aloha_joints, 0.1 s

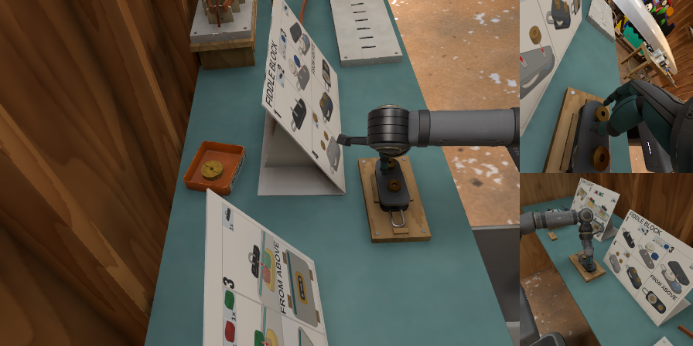R joints -55 65 -74 71 27 96 108, 495 50 63, 1 1 -100, -50 -87 -1, 24, tips 12 14 104, 12 65 105, 5 36 62. Torso joints 463. Base. Camera 677 622 724, 10 -65 -76, -99 -2 -12
[-0.957, 1.130, -1.291, 1.245, 0.464, 1.674, 1.888, 0.30, 0.012, 0.014, 0.104, 0.012, 0.065, 0.105, 0.005, 0.036, 0.062, 0.463, 0.000, 0.000, 0.000]

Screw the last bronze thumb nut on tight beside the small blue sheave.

[-1.245, 0.947, -1.319, 1.648, 0.295, 1.123, 1.382, 0.31, 0.012, 0.013, 0.104, 0.012, 0.065, 0.105, 0.005, 0.036, 0.062, 0.463, 0.000, 0.000, 0.000]
